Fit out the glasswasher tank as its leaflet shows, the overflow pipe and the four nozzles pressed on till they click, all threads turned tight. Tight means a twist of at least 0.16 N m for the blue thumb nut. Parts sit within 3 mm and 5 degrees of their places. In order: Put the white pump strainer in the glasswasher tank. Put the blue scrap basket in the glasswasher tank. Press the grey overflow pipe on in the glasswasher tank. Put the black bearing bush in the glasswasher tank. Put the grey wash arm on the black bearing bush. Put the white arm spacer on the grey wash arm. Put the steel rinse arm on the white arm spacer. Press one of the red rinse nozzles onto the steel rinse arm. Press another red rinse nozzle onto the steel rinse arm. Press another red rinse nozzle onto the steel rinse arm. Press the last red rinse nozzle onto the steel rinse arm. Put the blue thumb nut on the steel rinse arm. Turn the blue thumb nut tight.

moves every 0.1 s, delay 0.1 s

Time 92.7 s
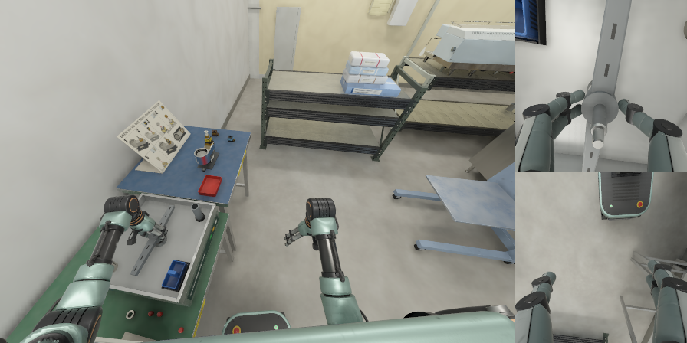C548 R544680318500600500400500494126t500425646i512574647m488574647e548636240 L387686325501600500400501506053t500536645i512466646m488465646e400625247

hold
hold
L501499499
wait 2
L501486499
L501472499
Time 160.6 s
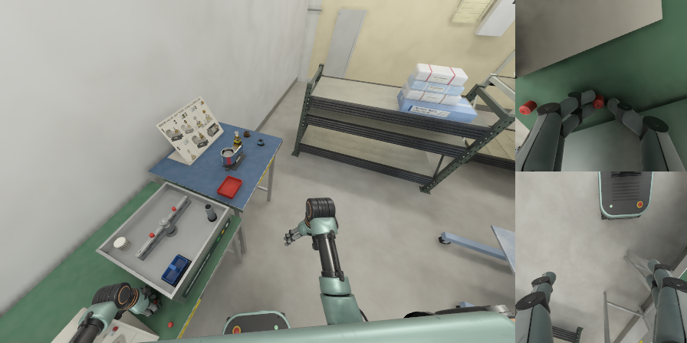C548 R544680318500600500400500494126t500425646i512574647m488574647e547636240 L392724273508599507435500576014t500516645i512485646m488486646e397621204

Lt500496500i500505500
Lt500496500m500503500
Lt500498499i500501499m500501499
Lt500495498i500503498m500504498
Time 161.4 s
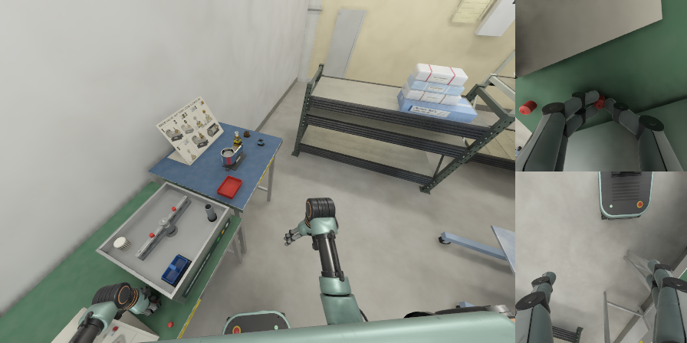C548 R544680318500600500400500494126t500425646i512574647m488574647e547636240 L391724273508599507435500576006t500513645i512489646m488490646e397621204

Lm500504499
hold
hold
hold
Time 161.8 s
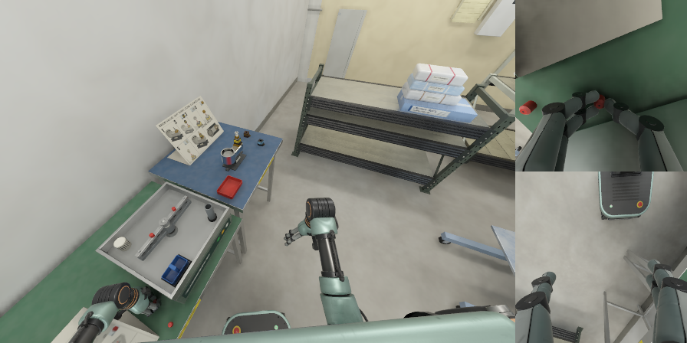C548 R544680318500600500400500494126t500425646i512574647m488574647e547636240 L391724273508599507435500576006t500512645i512489646m488490646e397621204

hold
L501499500
hold
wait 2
L494487502t500490496i500509497m500508497
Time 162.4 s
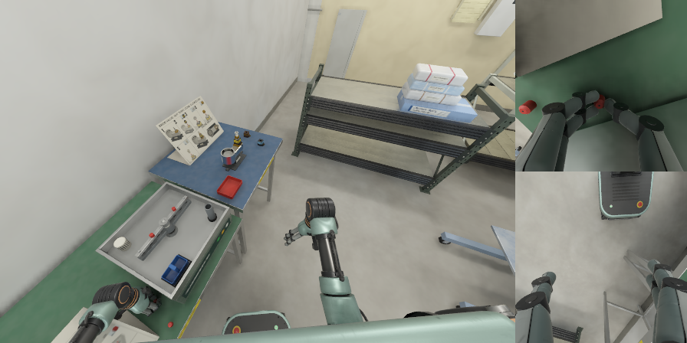C548 R544680318500600500400500494126t500425646i512574647m488574647e547636240 L392724274508599507435500576006t500512645i512489646m488490646e397621204

L487474505t500485493i500513495m500512495
L481463508
L477456510t500485493
L476454510
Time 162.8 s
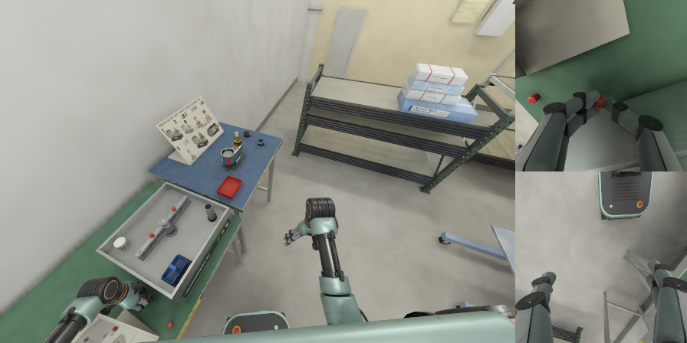C548 R544680318500600500400500494126t500425646i512574647m488574647e547636240 L385712277508599507435500576004t500512644i512490646m488491646e389615204

L476451510t500486494
L478453510499499500500t500487494i500512495m500510495
L481454511498496500500i500511495
L490457512496491500500m500510496
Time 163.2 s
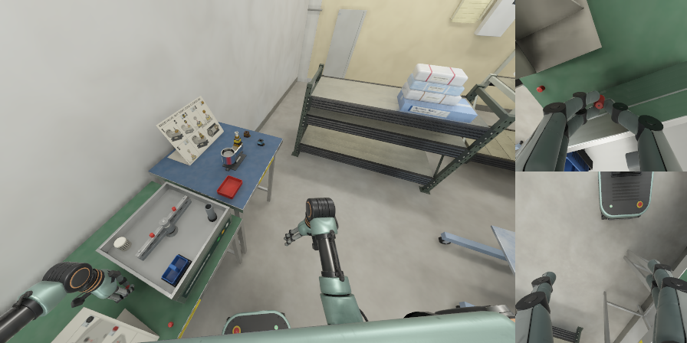C548 R544680318500600500400500494126t500425646i512574647m488574647e548636240 L374689282507600506433501574004t500511644i512490646m488491646e365588212

L498462513494486501500m500509496
L503466516494483501500
L505469519495482501500
L507472521496482501500
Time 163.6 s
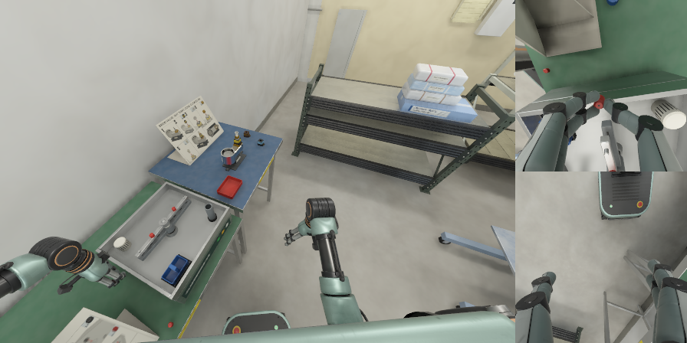C548 R544680318500600500400500494126t500425646i512574647m488574647e548636240 L374676288506600500419505559004t500511644i512490646m488491646e360578219

L508475522498482500500
L509478523499481500500
L510482524499482501500
L512486526500482501500
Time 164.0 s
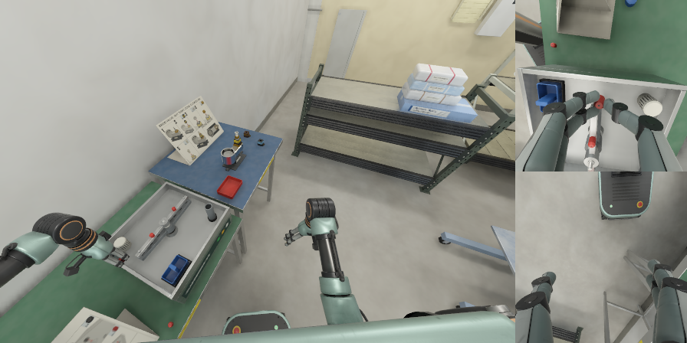C548 R544680318500600500400500494126t500425646i512574647m488574647e548636240 L378665300505600498405506531004t500511644i512490646m488491646e365592223

L513489528500481501500
L513492528500481501500
L514493529500481501500
L514494529500482501500
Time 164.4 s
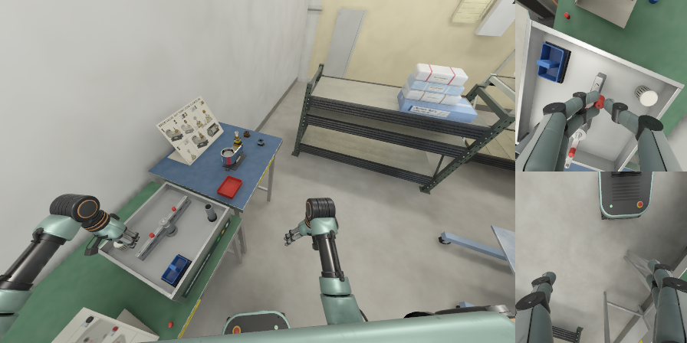C548 R544680318500600500400500494126t500425646i512574647m488574647e548636240 L382662311505600499400505506004t500511644i512490646m488491646e374606230

L514495530500482501500
L515496531501481501500
L516497531500482501500
L517498531500482501500
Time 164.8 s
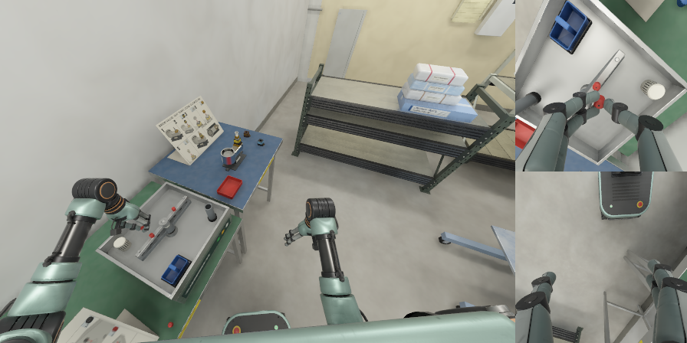C548 R544680318500600500400500494126t500425646i512574647m488574647e547636240 L388660324504600501403504478004t500511644i512490646m488491646e387617244

L517499531500481501500
L516500530500481501500
L517500531500482501500
L517502531500482501500
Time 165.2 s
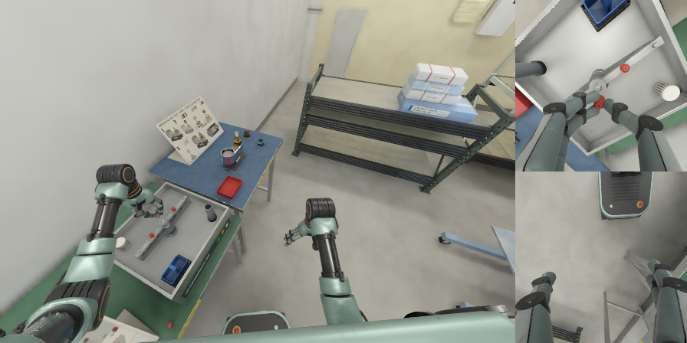C548 R544680318500600500400500494126t500425646i512574647m488574647e547636240 L395660338504600501412503452004t500511644i512490646m488491646e400621259

L517503530500481501500
L516505529500481502500
L516506529500481502500
L516507526500482501500
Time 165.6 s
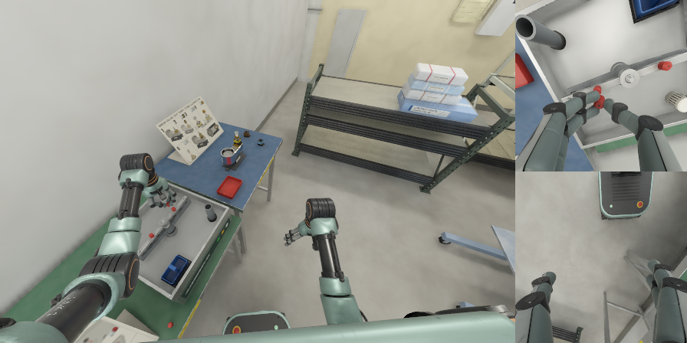C548 R544680318500600500400500494126t500425646i512574647m488574647e547636239 L403663353501600500432501427004t500511644i512490646m488491646e414618275

L515508523500482501500
L512509519500484501500
L510509515500486501500
L507507510501489501500
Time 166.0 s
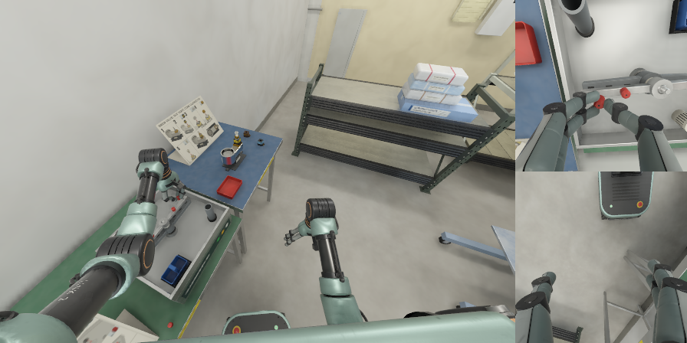C548 R544680318500600500400500494126t500425646i512574647m488574647e547636239 L408668362500600499452500412004t500511644i512490646m488491646e420613284

L505505506501492501500
L502502502
hold
hold
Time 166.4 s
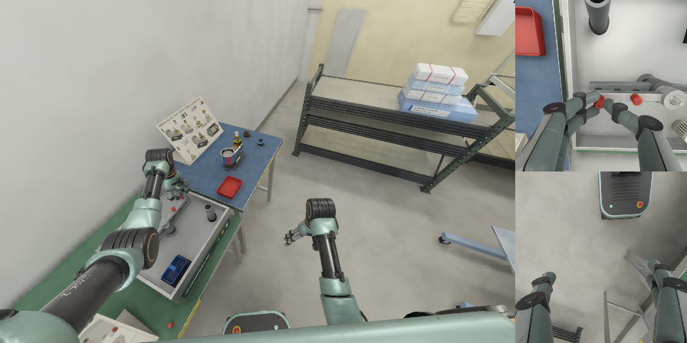C548 R544680318500600500400500494126t500425646i512574647m488574647e547636239 L409669364499600500458500409004t500511644i512490646m488491646e422612285

hold
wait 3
L499502498504500502500
L498505497508500505500
L499505497506500504500
